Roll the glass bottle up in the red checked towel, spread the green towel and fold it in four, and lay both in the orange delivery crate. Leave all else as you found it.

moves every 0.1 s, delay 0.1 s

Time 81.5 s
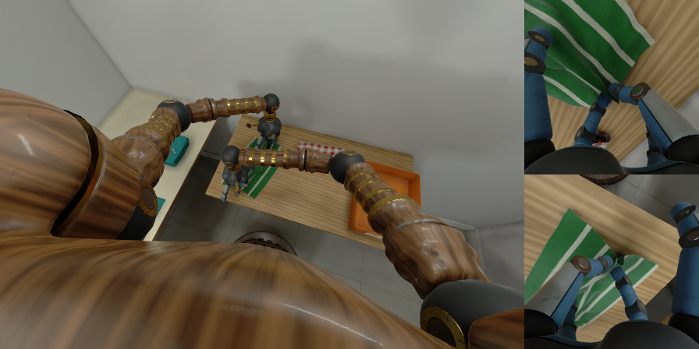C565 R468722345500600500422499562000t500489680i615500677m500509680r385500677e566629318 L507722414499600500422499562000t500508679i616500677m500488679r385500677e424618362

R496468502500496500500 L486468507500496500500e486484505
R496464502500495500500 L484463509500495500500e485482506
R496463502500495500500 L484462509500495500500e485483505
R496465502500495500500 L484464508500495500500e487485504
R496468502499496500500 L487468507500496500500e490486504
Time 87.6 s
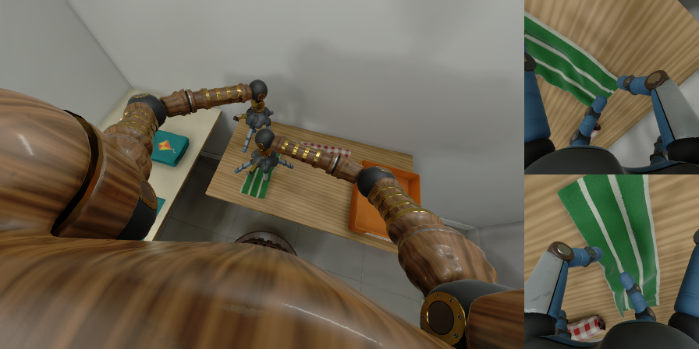C565 R501719363500600499497501600045t500468679i645500658m500533679r354500657e589635307 L492704413499600501414499552030t500525679i645500658m500475679r354500657e406610360

R503498523501524500500 L470485503
R504497521501522500500 L473487503
R503498515501517500500 L479489503
R502499509501511500500 L487492501
R501499504 L495496499
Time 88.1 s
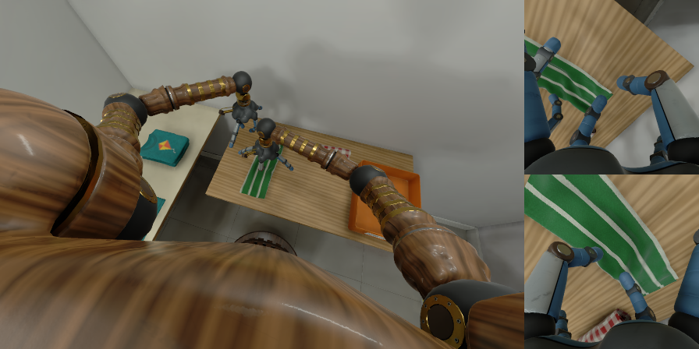C565 R502718374500600500537500593045t500468679i645500658m500533679r354500657e584636309 L477697415499600501414499552030t500525679i645500658m500475679r354500657e394606356

hold
R501499499500500500500
hold
hold
R498503498
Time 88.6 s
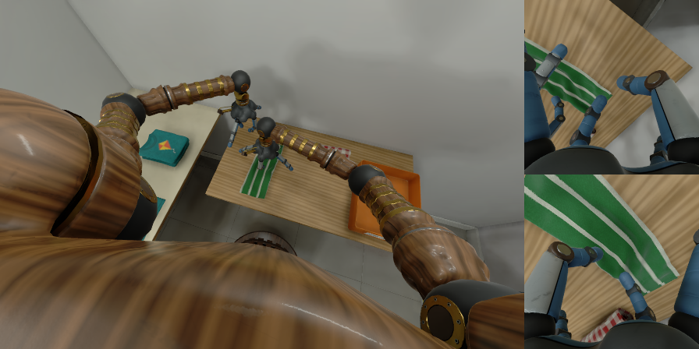C565 R502718375500600499539500592045t500468679i645500658m500533679r354500657e583636309 L476697415499600501414499552030t500525679i645500658m500475679r354500657e393606356

R496509498501499500500
R495517498
R494522498e489502501
R495523499e490501501
R499521499501499501500e491503499
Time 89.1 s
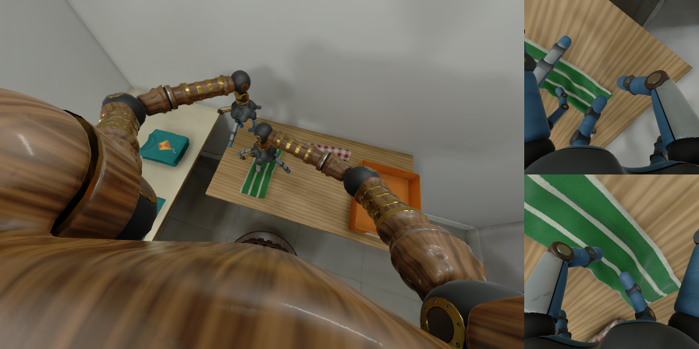C565 R500727375500600500538500592045t500468679i645500658m500533679r354500657e579637309 L476697415499600501414499552030t500525679i645500658m500475679r354500657e393606356

R500517498e493503498
R501512498
R501507498
R501503499
R501502499t500499500
